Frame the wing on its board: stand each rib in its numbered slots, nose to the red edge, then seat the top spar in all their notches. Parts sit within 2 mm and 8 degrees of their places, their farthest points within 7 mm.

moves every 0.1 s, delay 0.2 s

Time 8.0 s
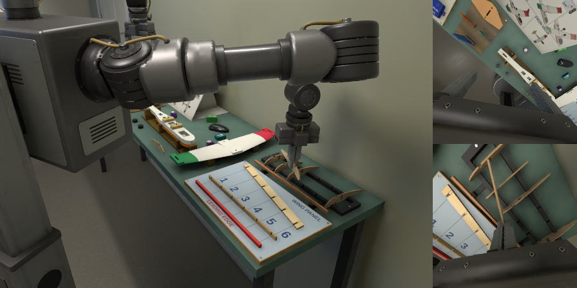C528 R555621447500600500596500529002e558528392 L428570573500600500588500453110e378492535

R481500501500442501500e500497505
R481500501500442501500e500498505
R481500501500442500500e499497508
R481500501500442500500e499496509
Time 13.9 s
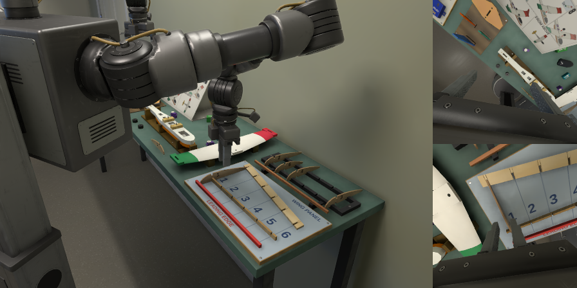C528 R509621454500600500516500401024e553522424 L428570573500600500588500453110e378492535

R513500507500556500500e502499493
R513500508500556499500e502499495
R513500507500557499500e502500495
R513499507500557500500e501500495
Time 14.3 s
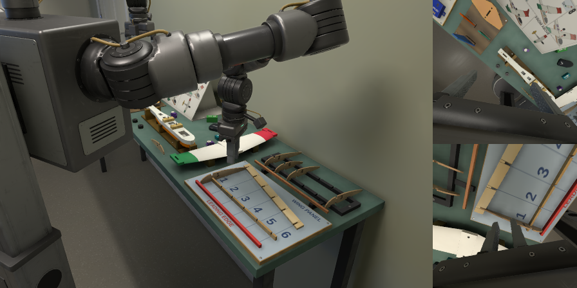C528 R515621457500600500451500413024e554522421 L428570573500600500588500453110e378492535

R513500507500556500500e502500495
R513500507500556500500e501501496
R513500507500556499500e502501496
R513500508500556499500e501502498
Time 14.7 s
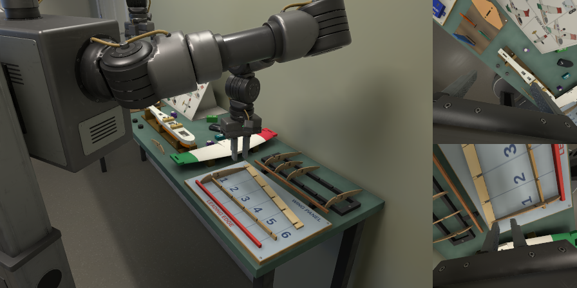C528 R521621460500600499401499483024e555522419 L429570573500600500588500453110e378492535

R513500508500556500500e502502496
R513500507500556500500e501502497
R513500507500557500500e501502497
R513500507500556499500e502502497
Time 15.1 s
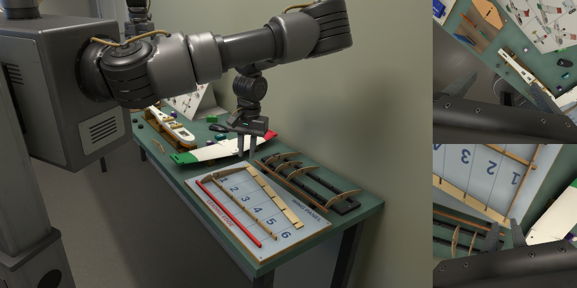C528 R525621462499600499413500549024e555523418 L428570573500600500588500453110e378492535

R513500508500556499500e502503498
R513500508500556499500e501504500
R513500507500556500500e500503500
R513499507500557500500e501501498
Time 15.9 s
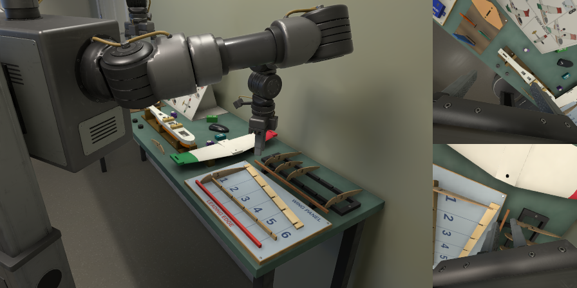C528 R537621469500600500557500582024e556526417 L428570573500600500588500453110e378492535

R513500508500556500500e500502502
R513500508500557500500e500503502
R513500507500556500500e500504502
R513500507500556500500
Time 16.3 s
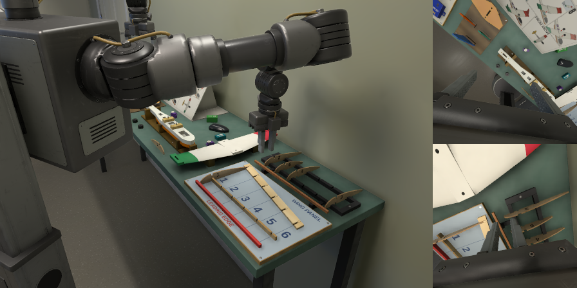C528 R541621471500600500596500528024e556527418 L428570573500600500588500453110e378492535

R514500507500556499500
R515500508500555499500
R517502510500552500500
R519504511500545500500e499506507
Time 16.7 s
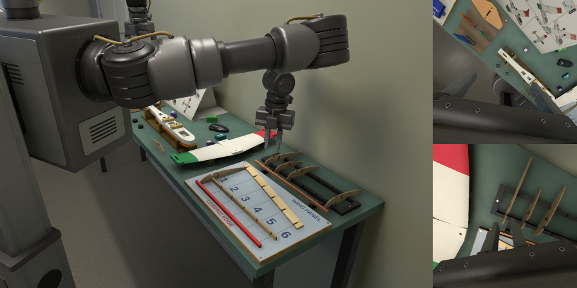C528 R547621474500600500588500452024e556529419 L428570573500600500588500453110e378492535

R515508508500529500500e499504506
R508510504
R503508501500502499500
hold
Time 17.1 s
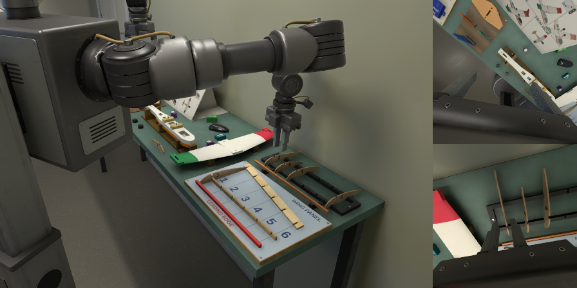C528 R553623478499600500552500415024e555532422 L429570573500600500588500453110e378492535

hold
hold
R499504500
R499510500
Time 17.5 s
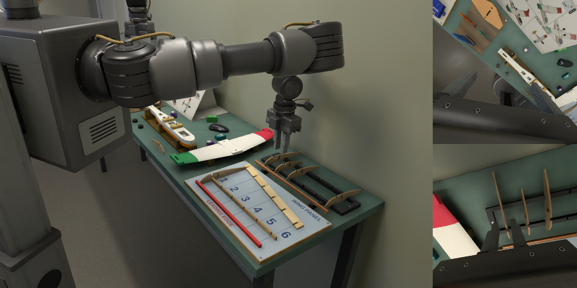C528 R554625478500600500552499415024e555533422 L428570573500600500588500453110e378492535

R499515500
R500517500
R500515500
R500511500
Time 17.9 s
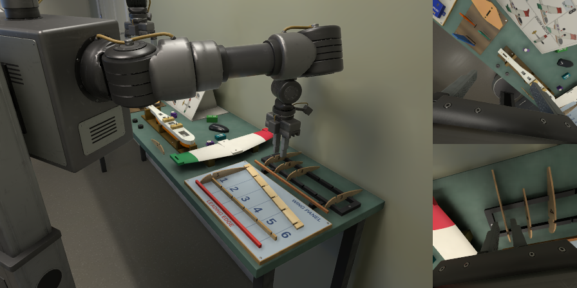C528 R554630478500600500552499415024e555536423 L428570573500600500588500453110e378492535

hold
hold
hold
R500500500501500500476
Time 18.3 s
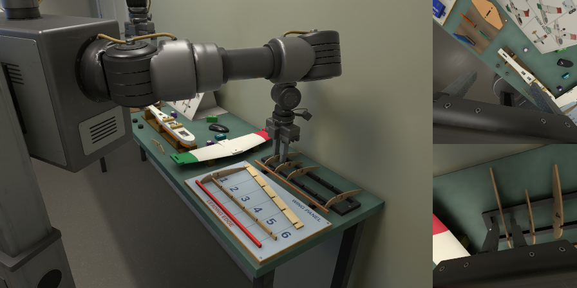C528 R554633478500600500552499415024e555538424 L428570573500600500588500453110e378492535

hold
hold
hold
hold
hold
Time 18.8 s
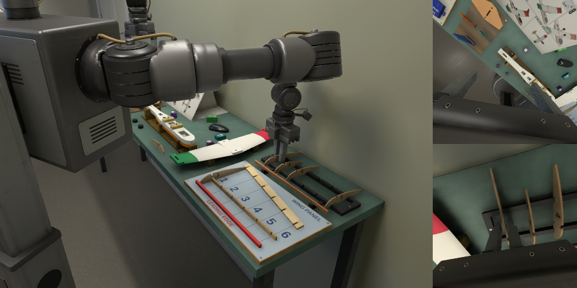C528 R554633478500600500552500415007e555538423 L428570573500600500588500453110e378492535

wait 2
R499498500 L500498500
R499494500e500493502 L500494500e500494500
R500488500e499486502 L500488500e500488500
R500481500e500480501 L499482500e499482501
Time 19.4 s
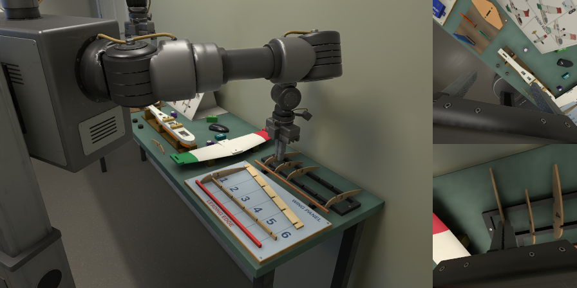C528 R554632478500600500552500415002e555537423 L429569573500600500588500453110e378491535

R500476499e500478500 L499477499e500478500
R499471499e500475500 L499472500e501474498
R500472500e500475500 L500472500e501475498
R500476500e500477501 L500475500e501477499
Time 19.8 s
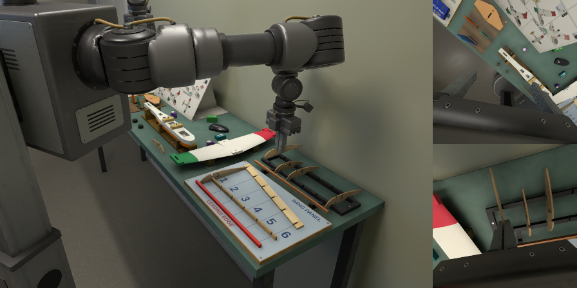C528 R554623478500600500552500415002e555528423 L428560573500600500588500453110e378483535

R500478500e500478501 L500478500e500478500
R500478500e500478501 L500478500e500477500
R500477500e500477501 L499477500e500477500
R499479499e500479501 L499478500e500478500
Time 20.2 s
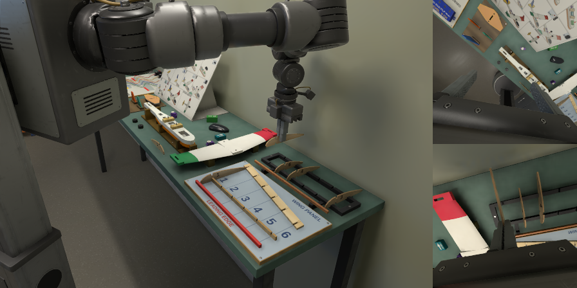C528 R554613478500600500552500415002e555518423 L429551573500600500588500453110e378473534

R499478499e500479501 L500478500e500478500
R500478499e500478501 L500478500e500478501
R500476500e500476501 L500477500e500477500
R500478500e500478501 L499478500e499478500
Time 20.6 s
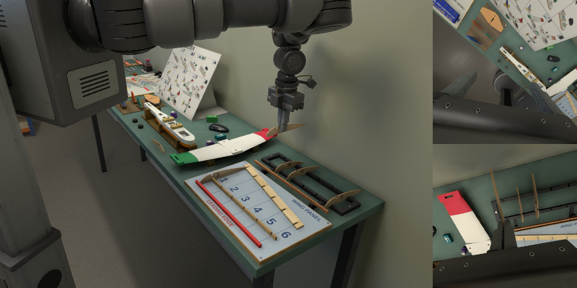C528 R553605478500600500552500415002e555512423 L428543573500600500588500453110e378467534

R500478500e500479501 L500478499e500478500
R500477500e500478501 L500477500e500477500
R500476500e500477501 L500476500e500477500
R500479500e500478501 L500479500e499478501
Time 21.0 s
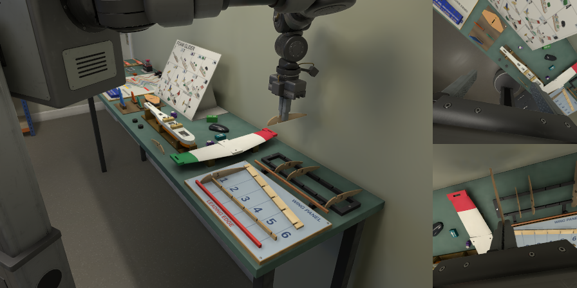C528 R554595478500600500552500415002e555500423 L429532573500600500588500453110e378455535

R499484500e499481502 L500484500e499481502
R499491500 L499491500e499488502
hold
L500500500
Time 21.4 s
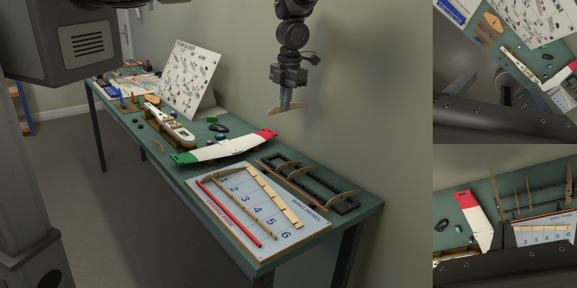C528 R553589478500600500552500415002e555494423 L428526573500600500588500453110e378449535

hold
hold
hold
hold
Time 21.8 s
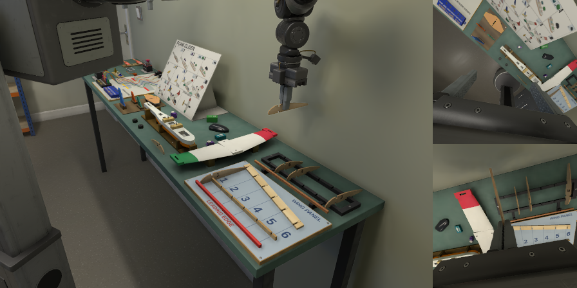C528 R554588478500600500552500415002e555493423 L428526573500600500588500453110e378448535

B492500500
B477500500
R499498497500500500500 B462500500
B455500501
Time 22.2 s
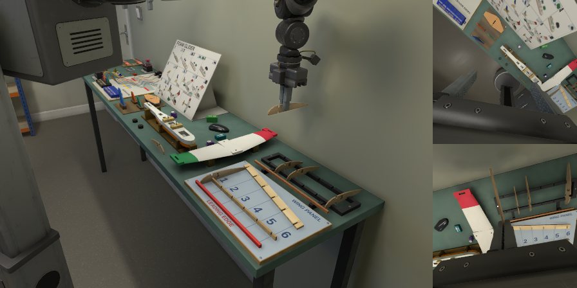C528 R553589477500600500552500415002e555493422 L428527572500600499588500453110e377448534

R495495490 B455500501
B462500501
B476500500
hold
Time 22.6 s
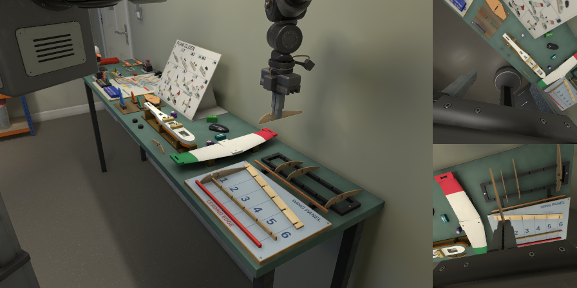C528 R542587456501600501552501415002e544493403 L416524550500600501588500453110e366447515

hold
hold
hold
hold
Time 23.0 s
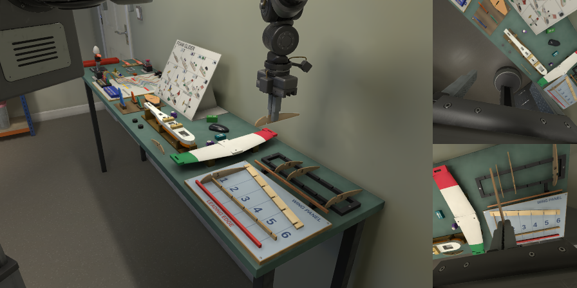C528 R542589457500600500552500415002e543493401 L417527552500600500588500453110e366448513

hold
hold
hold
hold
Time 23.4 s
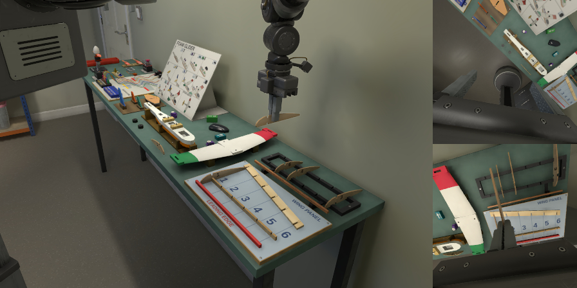C528 R541587455500600501552500415002e543492401 L416525549500600500588500453110e366447513

hold
hold
R494503495
R487508490
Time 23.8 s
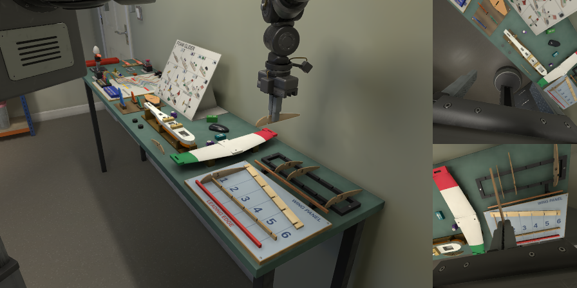C528 R542589457500600500552500415002e543493402 L417527552500600499588500453110e366448513

R479519486
R474528485
R469535485
R467536484
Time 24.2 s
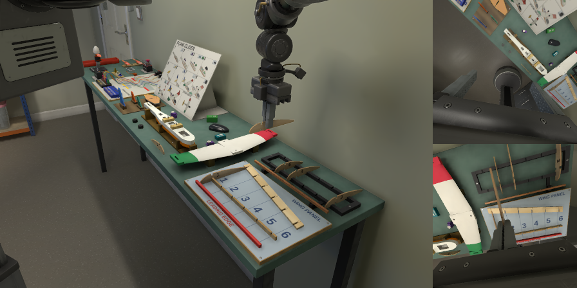C528 R536594453501600500552500415002e544495401 L416525550500600500588500453110e366448513

R465536481
R464535479e497531497
R465535480e495544491
R469535482e493549487
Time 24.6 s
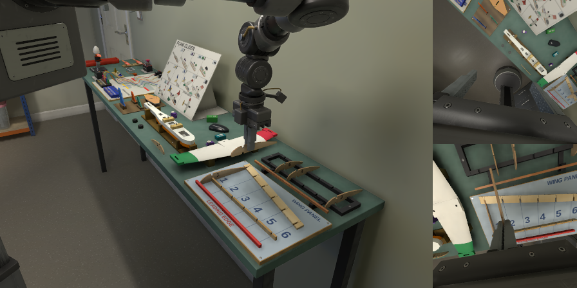C528 R523608446500600500552500415002e543504399 L417526551500600500588500453110e366448513

R478533487e493540489
R486530492e493526497
R493523497
R496515498
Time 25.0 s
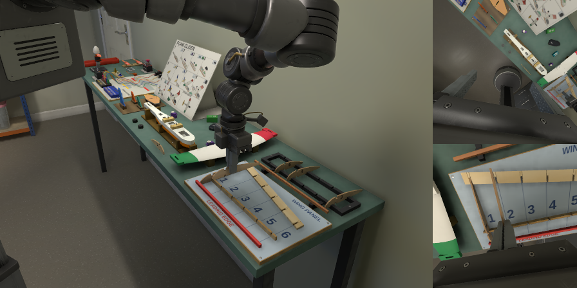C528 R512624440500600500552500415002e540523396 L417526551500600500588500453110e366448513

R499507499
hold
hold
hold
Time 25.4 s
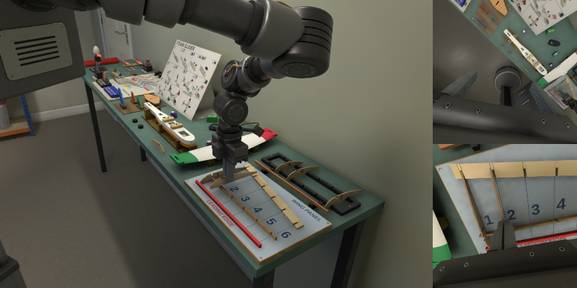C528 R510628439500600500552500415002e539526396 L416526551500600500588500453110e366448513

R500501500
R500502499
R500503498
R500504499
R500505499
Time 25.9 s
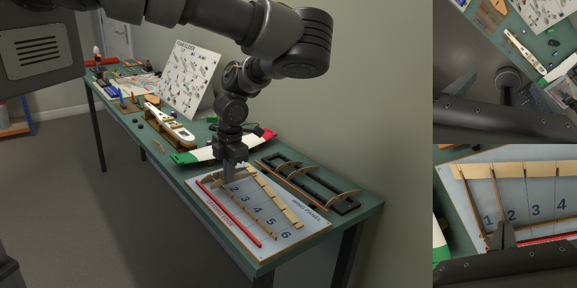C528 R511628439500600500552500415002e539526396 L416526551500600500588500453110e366448513

R500506500
R500506500
R499505500
R500505500
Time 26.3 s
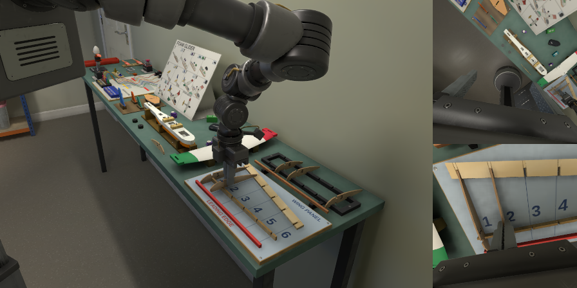C528 R511630439500600500552500415002e539527396 L416526551500600500588500453110e366448513

R500503500
hold
hold
R500501500500500500522
R500500500
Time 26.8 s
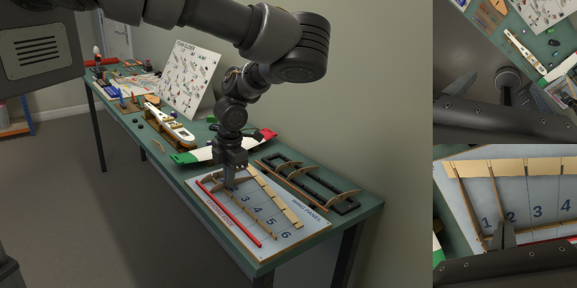C528 R510631439500600500552500415002e539528396 L416526551500600500588500453110e366448513

hold
hold
hold
hold
hold
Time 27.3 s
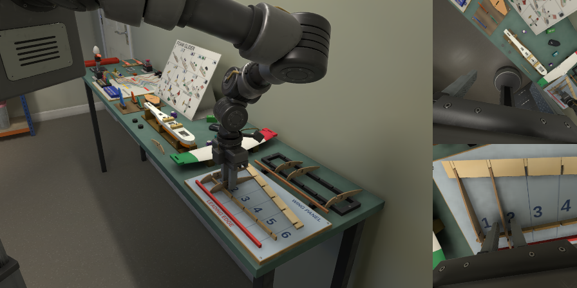C528 R511632439500600500552500415024e539528396 L417526551500600500588500453110e366448513

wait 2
R500492500
R502483500
R508476499
R517475497
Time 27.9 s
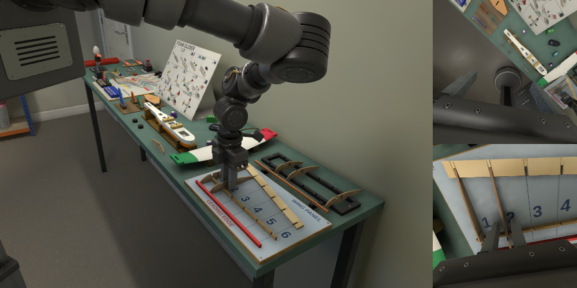C528 R511629439500600500552500415024e539526395 L417526551500600500588500453110e366448513

R532481494
R544492492
R552499490e507487480
R554500490e505489485
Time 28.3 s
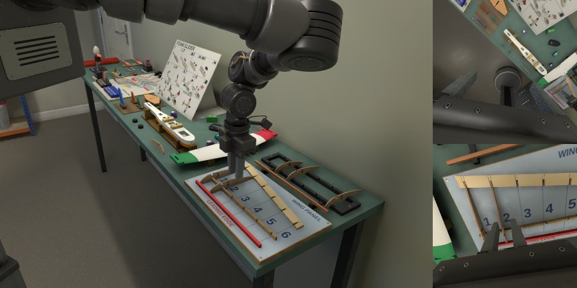C528 R520621437500600500552500415024e543520389 L416526551500600500588500453110e366448513

R555500490e504490486
R554500490
R554500490
R554499490
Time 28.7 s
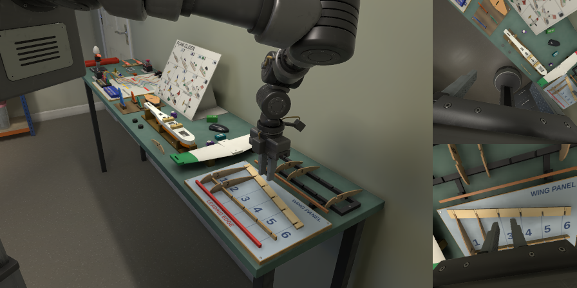C528 R539621434500600500552500415024e544517384 L417526551500600500588500453110e366448513

R554500490
R554500490
R554500490
R551500491
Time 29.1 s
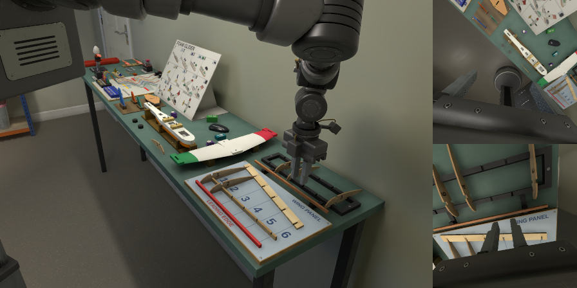C528 R563621429500600500552500415024e544516383 L416526551500600500588500453110e366448513

R544502492
R536505494
R522508496
R510509498e494510517
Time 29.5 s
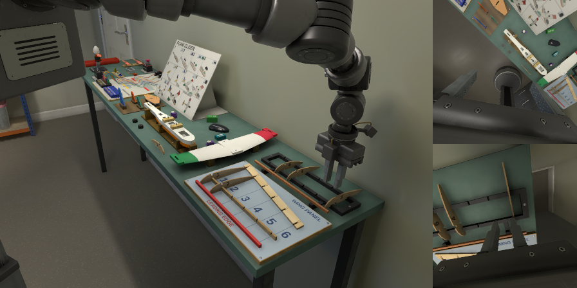C528 R580622426499600500552501415024e543518390 L417526551500600500588500453110e366448513

R503507499e497505508
Re500501503
hold
hold
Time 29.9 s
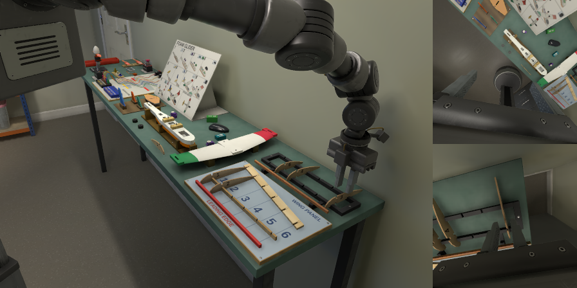C528 R586625425500600500552500415024e540522398 L417526551500600500588500453110e366447513

hold
hold
hold
R499500499
hold
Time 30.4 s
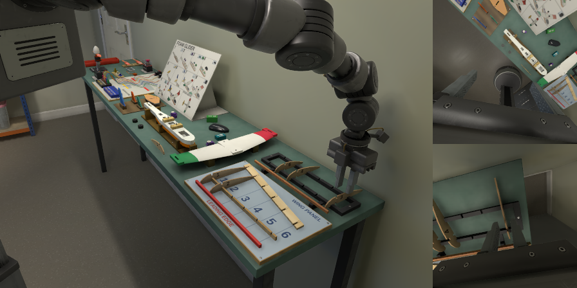C528 R587625425500600500552500415024e540522398 L416526551500600500588500453110e366448513

hold
hold
R500505500
R500510500
R500515500
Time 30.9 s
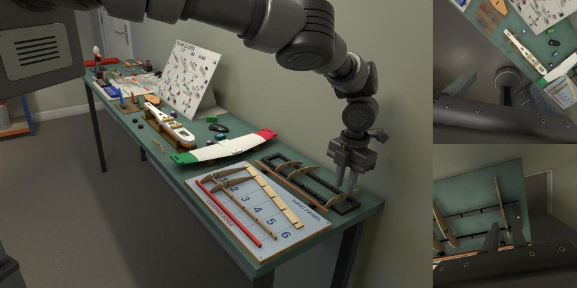C528 R586625424500600500552500415024e540523397 L416526551500600500588500453110e366448513

R501517500
R500515500
R500510500
R500505500
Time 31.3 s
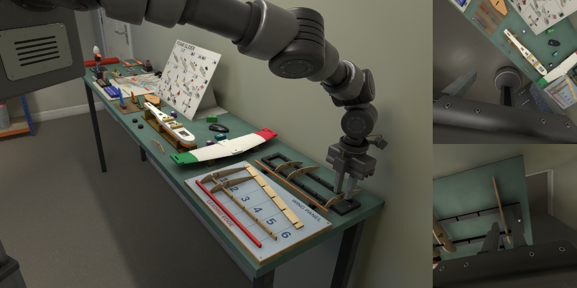C528 R586630424500600500552500415024e537528401 L416526551500600500588500453110e366448513

hold
hold
R500500500499500500476
hold
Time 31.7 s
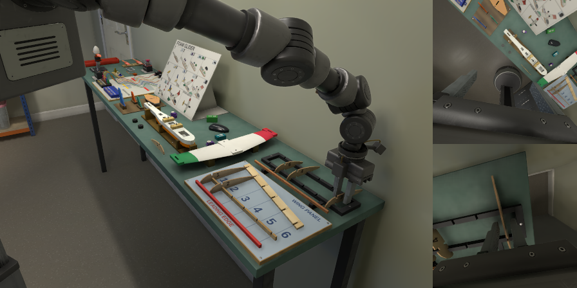C528 R586633425500600500552500415024e535531404 L416526551500600500588500453110e366448513

hold
hold
hold
hold
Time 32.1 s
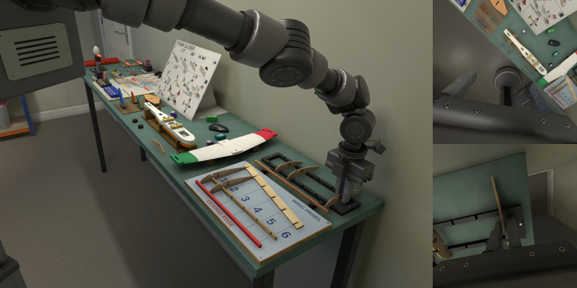C528 R587633425500600499552499415005e534532405 L416526551500600500588500453110e366448513

hold
hold
R500491500
R498481500
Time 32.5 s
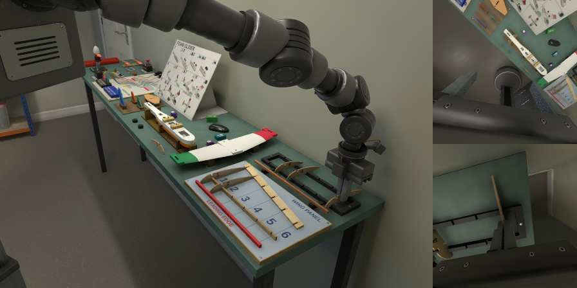C528 R586633425500600499552499415002e534532405 L416526551500600500588500453110e366448513

R492471499
R482469500
R467477501
R452488502e511482460
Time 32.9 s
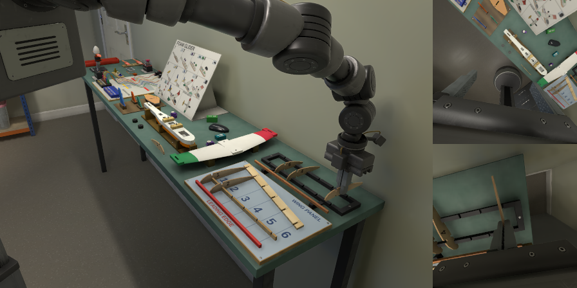C528 R585625425501600499552499415002e539524398 L417526551500600500588500453110e366448513

R442496502e506489466
R439499503e503494475
R439501502e501499483
R439501502e500501490
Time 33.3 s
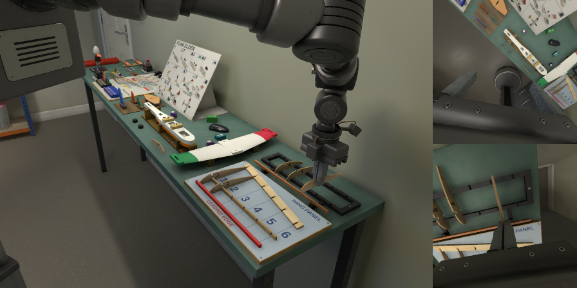C528 R566620425501600499552499415002e545516381 L416526551500600500588500453110e366448513

R439501502e499504495
R439501502e499505501
R440500502500500501500
R443501502
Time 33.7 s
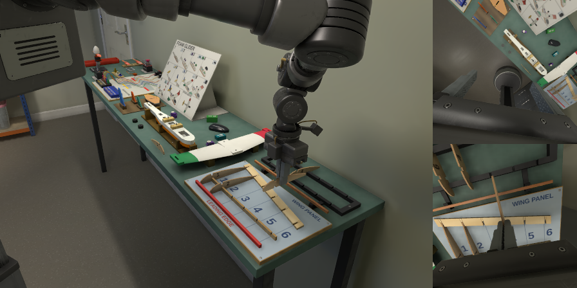C528 R542621426501600499552499415002e545516377 L416526551500600500588500453110e366448513

R453508501
R465515501
R481517500
R492515500
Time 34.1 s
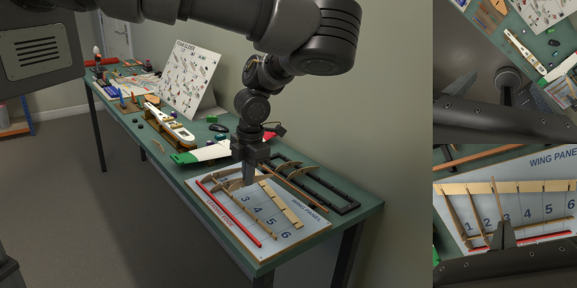C528 R521623427500600499552499415002e544520380 L416526551500600500588500453110e366448513

R499509500
hold
R500500500
hold
